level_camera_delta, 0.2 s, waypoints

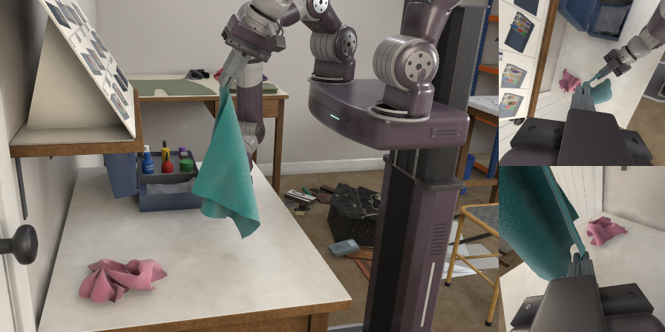R -67 436 1009, -36 40 -84, -92 0 39, 5. L -41 177 986, -46 87 14, 85 40 33, 2. Base. Camera 574, 1 35 94, 100 -3 0

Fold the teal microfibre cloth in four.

R502496504504500502495 L503503497498500499501 B500500500
